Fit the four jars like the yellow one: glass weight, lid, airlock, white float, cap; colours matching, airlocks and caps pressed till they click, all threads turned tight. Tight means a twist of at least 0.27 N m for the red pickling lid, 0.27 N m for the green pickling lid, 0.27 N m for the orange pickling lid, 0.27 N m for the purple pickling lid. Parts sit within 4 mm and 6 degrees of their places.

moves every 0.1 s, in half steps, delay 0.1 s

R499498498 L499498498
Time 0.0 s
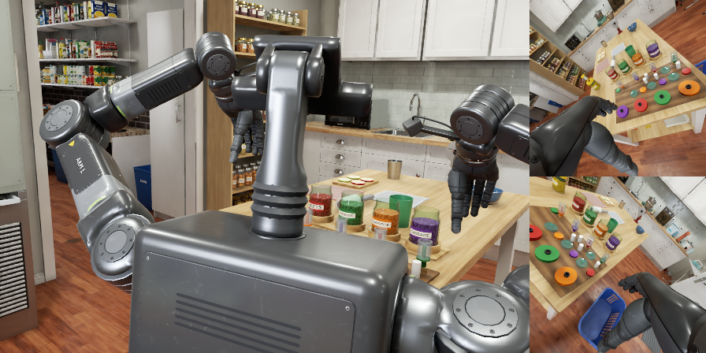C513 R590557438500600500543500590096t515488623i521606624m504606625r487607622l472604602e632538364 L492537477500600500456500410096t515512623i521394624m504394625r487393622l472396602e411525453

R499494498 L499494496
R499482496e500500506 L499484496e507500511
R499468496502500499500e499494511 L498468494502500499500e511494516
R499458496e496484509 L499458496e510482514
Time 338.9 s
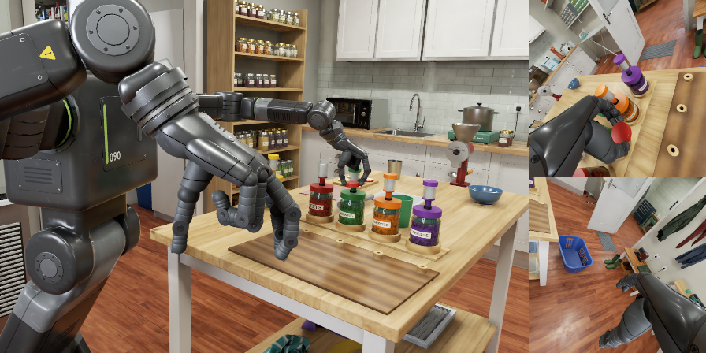C513 R492540354500600500600500501090t515494624i524600625m506600625r490541566l479539560e398519331 L567569569500600500401500484035t515480624i524431625m507429625r490457556l478458551e471519592

L464442611501494502500
L463442609501494502500
L463442609500494500500
L463444609500494500500
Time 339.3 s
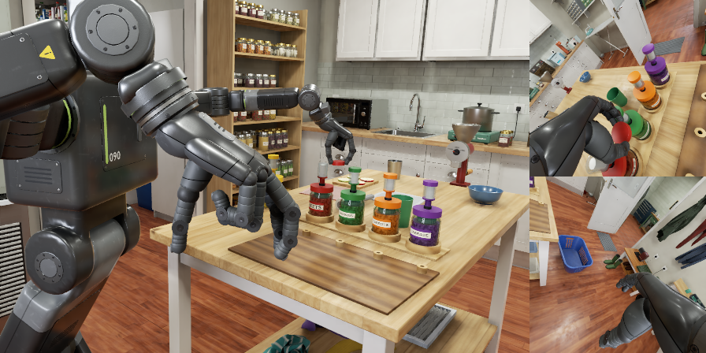C513 R492540354500600500600500501090t515494624i524600625m506600625r490541566l479539560e398519331 L560557592500600499402500480035t515480624i524431625m507429625r490457556l478458551e460516598

L465454607501494502500
L471490591500494500500
L477530568502496499500
L487550537
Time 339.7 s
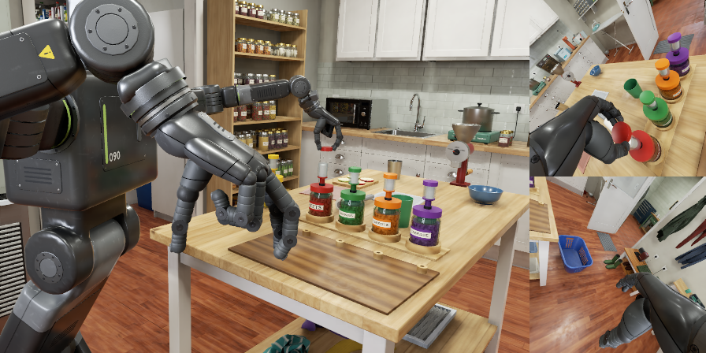C513 R492540354500600500600500501090t515494624i524600625m506600625r490541566l479539560e398519331 L553552613500600499403500476035t515480624i524431625m507429625r490457556l478458551e454515600

L495544512
L499526498
L501508498500498500500
hold
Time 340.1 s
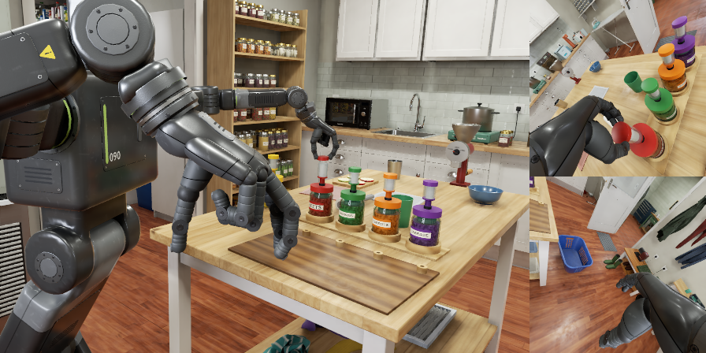C513 R492540354500600500600500501090t515494624i524600625m506600625r490541566l479539560e398519331 L552560616500600500403500476035t515480624i524431625m507429625r490457556l478458551e451515600

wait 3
L501496496
L500496494
hold
hold
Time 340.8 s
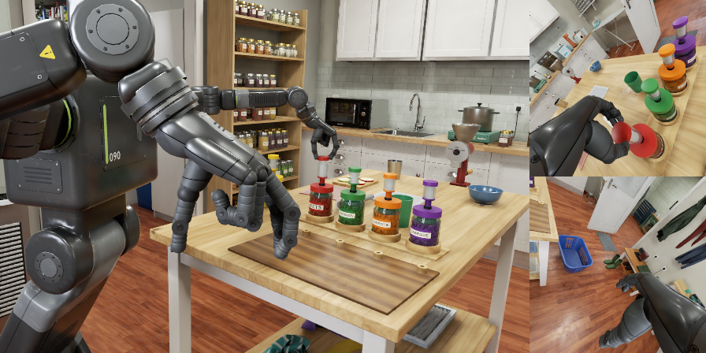C513 R492540354500600500600500501090t515494624i524600625m506600625r490541566l479539560e398519331 L552560616500600500403500475035t515480624i524431625m507429625r490457556l478458551e452515600

hold
L501506498501500502500
L503512495502500506500
L503518495
L501518498
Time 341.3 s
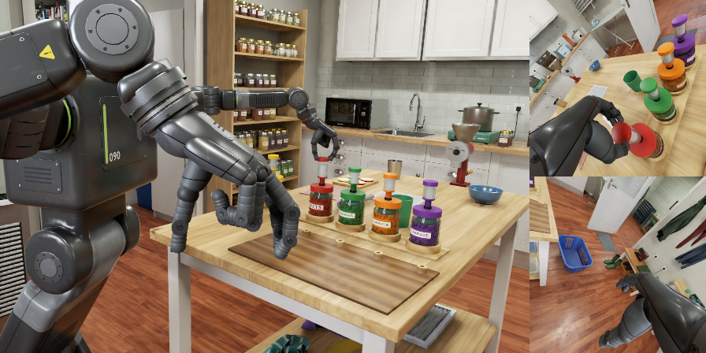C513 R492540354500600500600500501090t515494624i524600625m506600625r490541566l479539560e398519331 L552561615498600500403498475035t515480624i524431625m507429625r490457556l478458551e453515600

L499514498
L499508498
hold
hold
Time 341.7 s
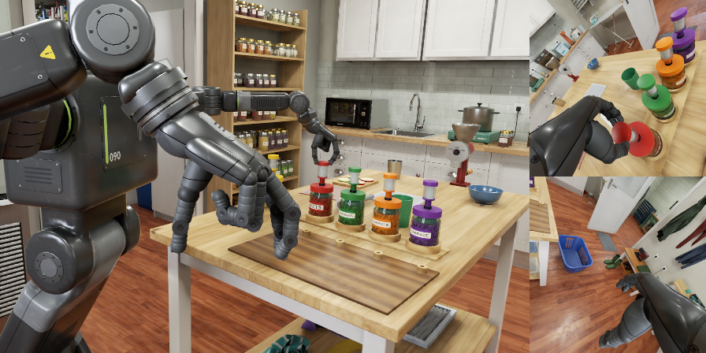C513 R492540354500600500600500501090t515494624i524600625m506600625r490541566l479539560e398519331 L553564615497600500403497475035t515480624i524431625m507429625r490457556l478458551e453516600

hold
Lt500492499i500503499m500504499
Lt501500500i500501500m500501500
Lt500501500i500499500m500499500
Lt500501500i500498500m500498500
Lt500502500i500497500m500498500
Lt500503500i500497500m500497500
Lt500504500i500497500m500497500
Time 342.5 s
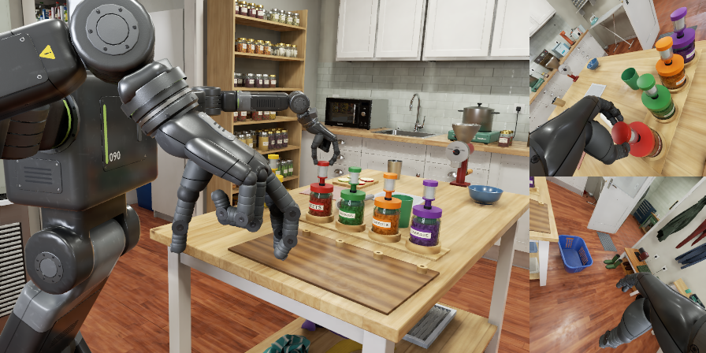C513 R492540354500600500600500501090t515494624i524600625m506600625r490541566l479539560e398519331 L553565615497600500403497475039t515482624i524428625m507427626r490457556l478458551e453516600

Lt500501500i500496500m500497500r500501504l500501501
Lm500498500l501502505
Li499498500r500502507l500501504
Lt500499500l500501503
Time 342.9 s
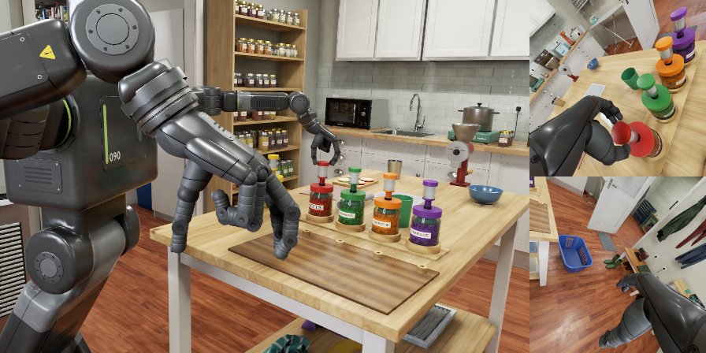C513 R492540354500600500600500501090t515494624i524600625m506600625r490541566l479539560e398519331 L553565615497600500403497475045t515484624i524424625m507423626r490458560l479460555e453516600

Lr500500503l500500502
L499492498r500500502
L499482498r500500502l500500502
L499478498
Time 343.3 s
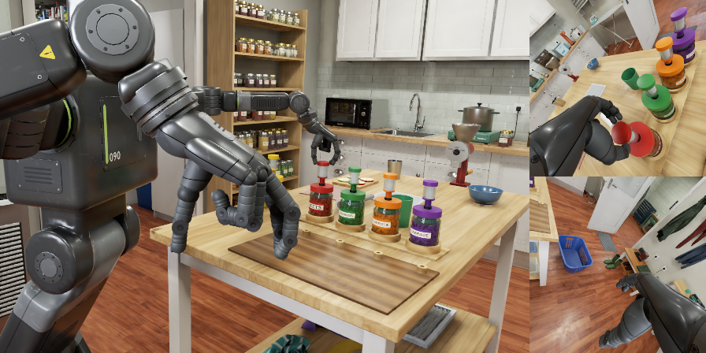C513 R492540354500600500600500501090t515494624i524600625m506600625r490541566l479539560e398519331 L553564615497600500403497475045t515484624i523424625m507423626r490459564l478460557e453516600

L500482500501500496500l500500502
L500488500r500501501
L500494500499500496500
hold
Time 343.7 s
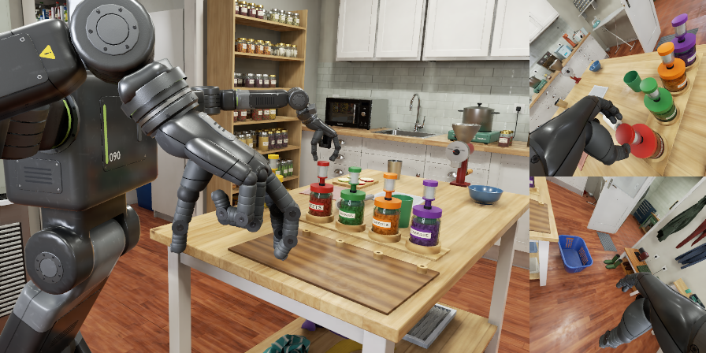C513 R492540354500600500600500501090t515494624i524600625m506600625r490541566l479539560e398519331 L553561615499600501403500475045t515484624i523424625m507423626r490460566l478460559e452515600

Ll501501501
hold
Lt500494500i500505500m500506500
Lt500489500i500511500m500512500
Lt500488500i500512500m500513500
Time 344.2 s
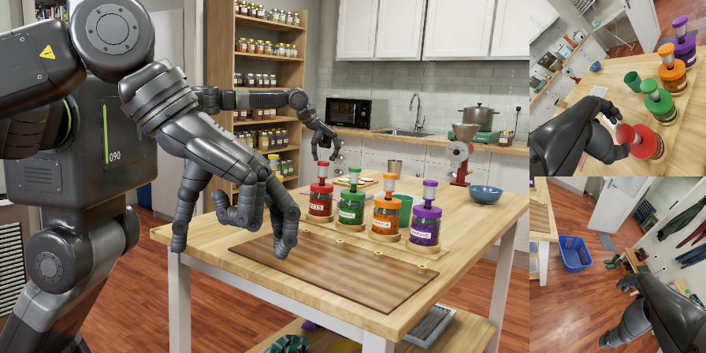C513 R492540354500600500600500501090t515494624i524600625m506600625r490541566l479539560e398519331 L553561615500600500403500475040t515481624i523426625m507426626r490460566l479461560e452515600

Lt500489500i500511500m500506500
Lt500496500i500505500m500506500
Lt500496500i500503500
Lt500498499i500502499m500503499
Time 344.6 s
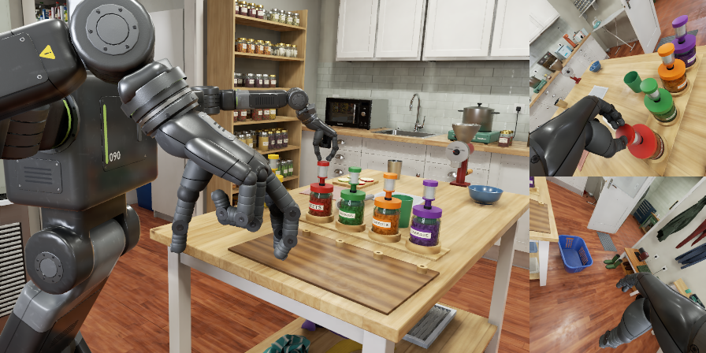C513 R492540354500600500600500501090t515494624i524600625m506600625r490541566l479539560e398519331 L553561615500600500403500475016t515470625i523438625m507438626r490460566l479461560e452515600

Lt501488496i499507498m499506497r500499498l500499498
L499500498t500498499i500501499m500501499r500499500l500499500
Lt501492498i500503499m500504499r500500499l500500499
Lt501487495i499506498m500506497r500500497l500500498
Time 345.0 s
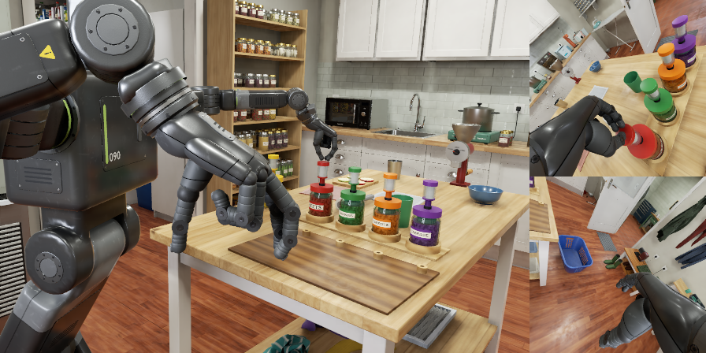C513 R492540354500600500600500501090t515494624i524600625m506600625r490541566l479539560e398519331 L553561615500600500403500475006t515463623i523442624m506442624r490459565l479460559e452515600

Lt502482493i499508497m499509496r500500497
L501500498t499509503i501496502m500495502r500500502l500500501
Lt499513505r500500502l500500502
L499502498r500500502
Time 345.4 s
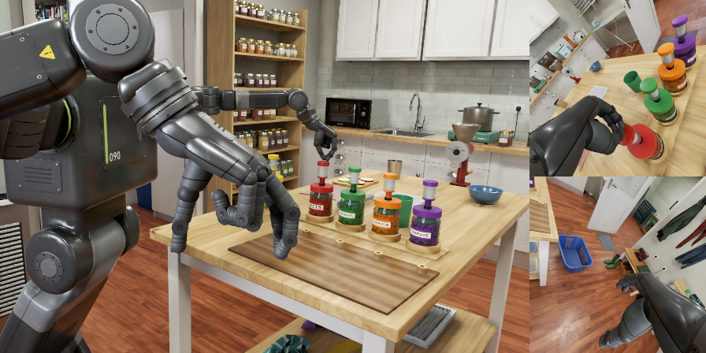C513 R492540354500600500600500501090t515494624i524600625m506600625r490541566l479539560e398519331 L553561615500600500403500475000t516458622i523443624m506444623r490460564l479461558e452515600

L499506498r500500501l500500501
L499510498
L499514498i500498500
L500520500t500502500
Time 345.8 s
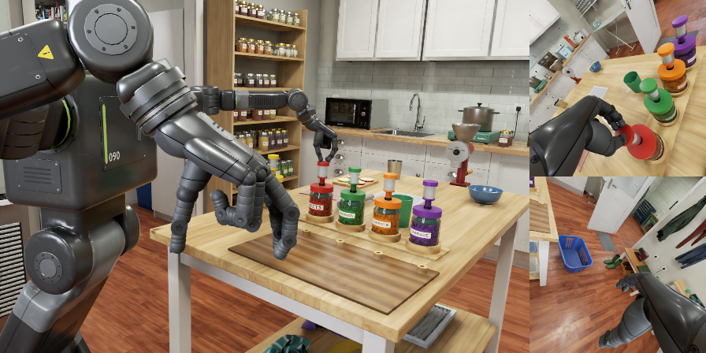C513 R491540354500600500600500501090t515494624i524600625m506600625r490541566l479539560e398519331 L553562615501600500403501475011t515466624i524440625m506439625r490460566l478461559e452515600

L500524500t500503500
L500528500t500503501
L500530500
L500536500t501498500i500501500m500502500
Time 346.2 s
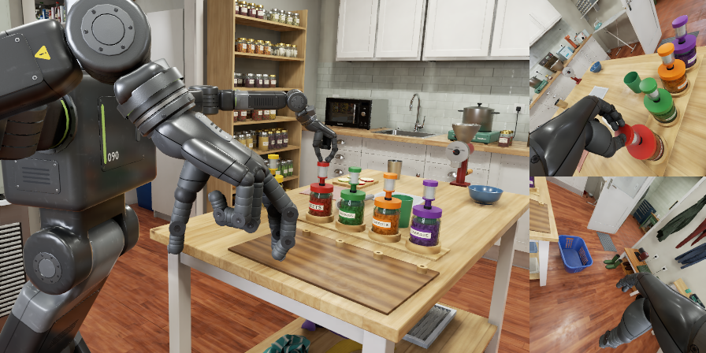C513 R491540353500600500600500501090t515494624i524600625m506600625r490541566l479539560e398519331 L553562615502600500403502475011t515465623i524440625m506439625r490460566l478461559e452515600

L502540501t502491497i499505498m500505498r500500497l501500498
L505504503501500502500t502485495i499508498m500508497
Lt502486496r500500497l501500497
Lr500500497
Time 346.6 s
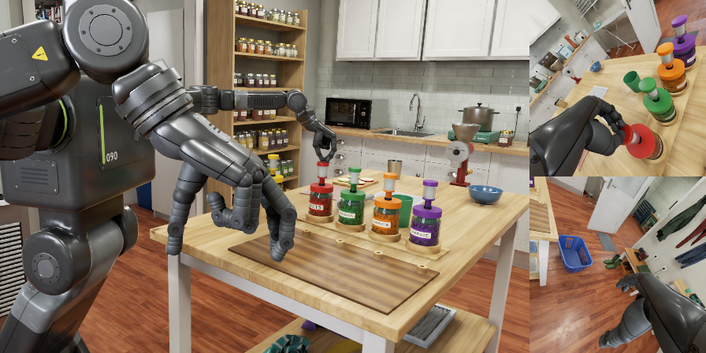C513 R492540354500600500600500501090t515494624i524600625m506600625r490541566l479539560e398519331 L553562615501600500403501475000t516454620i523445624m506445623r490460563l479461557e452515600

Lr500500497l501500498
L496500499501500502500r500500497l500500498
Lr500500497l500500498
L498500499t499513504i501493502m500493503r500500502l500500502
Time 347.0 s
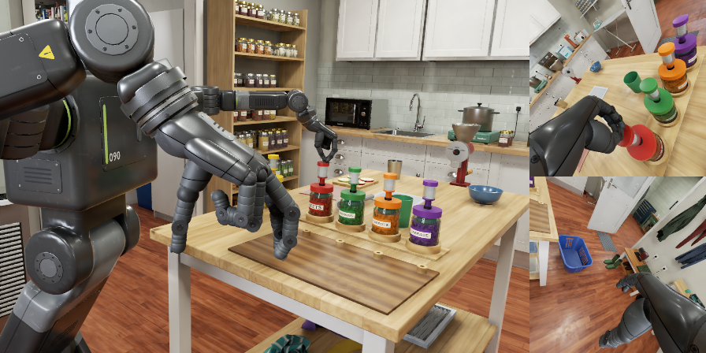C513 R491540354500600500600500501090t515494624i524600625m506600625r490541566l479539560e398519331 L553562615501600500403501475000t516454621i523445624m506446622r491460560l479460555e452515600

L499498498501500502500i501492502
L499496498i501492502
Lt500507502i501493502r500500502l500500502
Lt500505501r500500502
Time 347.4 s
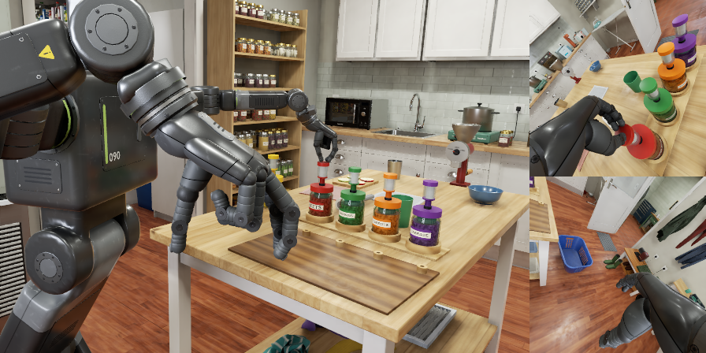C513 R492540354500600500600500501090t515494624i524600625m506600625r490541566l479539560e398519331 L553562615500600500403500475011t515465624i524438625m506439625r491460563l479461557e452515600

Ll500500502
Lt500504500i500502499r499500502
Lt500507501i499501499m500497500
L500498500t500514500i499495499m500490500
L498492499t501521500i500488500m500484500
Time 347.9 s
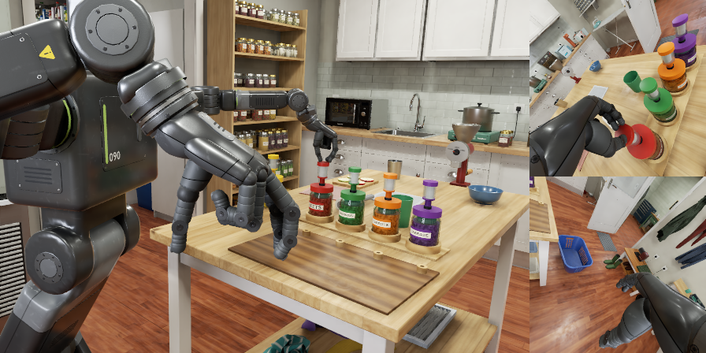C513 R492540354500600500600500501090t515494624i524600625m506600625r490541566l479539560e398519331 L553562615500600500403500475019t515470624i524436625m506436625r490460565l479461559e452515600

L495470495t501527498i500484500m500483500
L487446489t500518499i500483500m500484500
L465432472t499511500i500485500m500486500
L444432455t499503501m500491500
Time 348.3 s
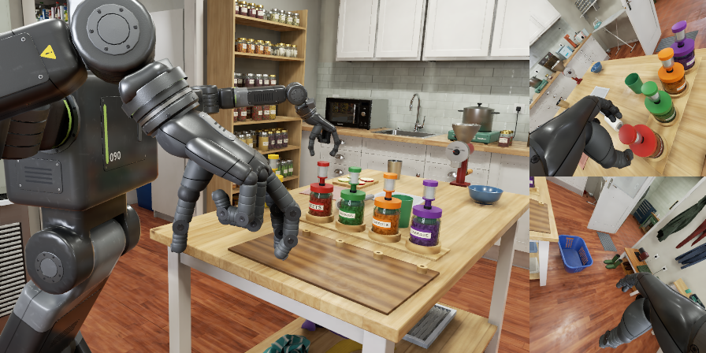C513 R492540354500600500600500501090t515494624i524600625m506600625r490541566l479539560e398519331 L551555614500600500403500475062t515495623i524418626m506417625r490460566l479461559e451515600

L431436444
L429442443
L434450447
L444458455
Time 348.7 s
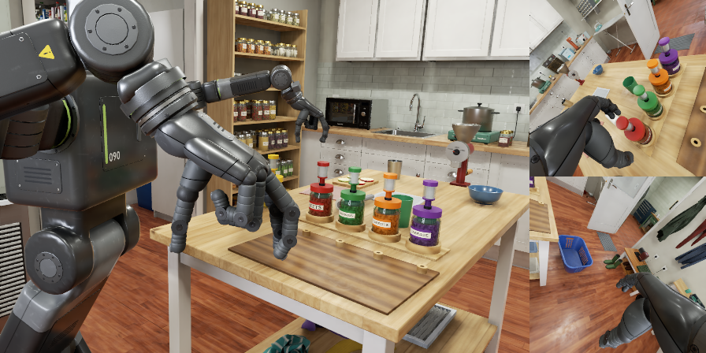C513 R491540354500600500600500501090t515494624i524600625m506600625r490541566l479539560e398519331 L537543603501600501403501475070t515496624i524411626m506411625r490460566l479461559e439513602

L460470465
L472478474
L486488487
hold
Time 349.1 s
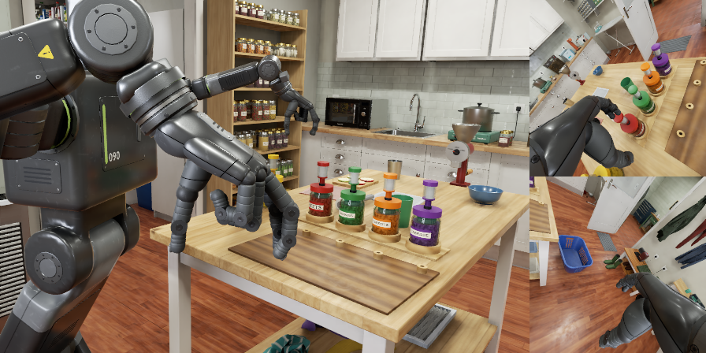C513 R491540354500600500600500501090t515494624i524600625m506600625r490541566l479539560e398519331 L529537597500600500403500475070t515496624i524411626m506411625r490460566l479461559e431512603

hold
hold
hold
hold
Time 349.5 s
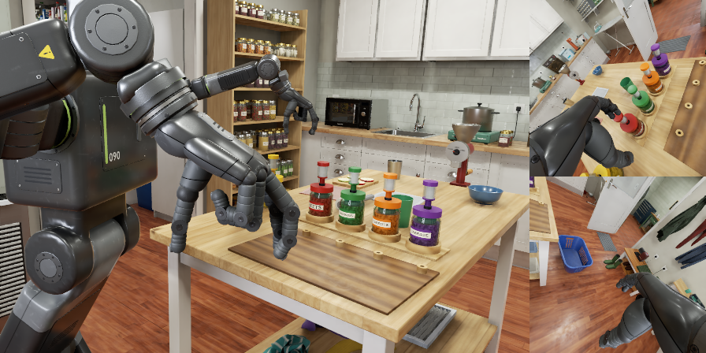C513 R492540354500600500600500501090t515494624i524600625m506600625r490541566l479539560e398519331 L529537597500600500403500475070t515496624i524411626m506411625r490460566l479461559e431512603

L502500499
hold
hold
hold
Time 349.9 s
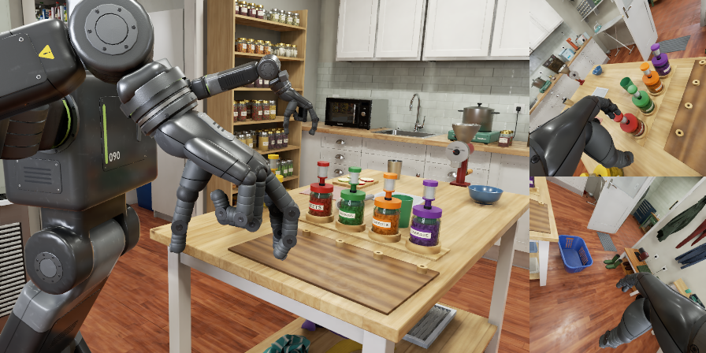C513 R492540354500600500600500501090t515494624i524600625m506600625r490541566l479539560e398519331 L529537597500600500403500475070t515496624i524411626m506411625r490460566l479461559e431512603

hold
hold
hold
hold
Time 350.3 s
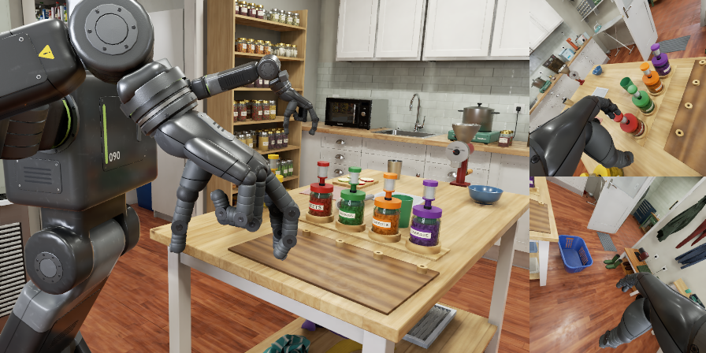C513 R492540354500600500600500501090t515494624i524600625m506600625r490541566l479539560e398519331 L529537597500600500403500475070t515496624i524411626m506411625r490460566l479461559e431512603

done
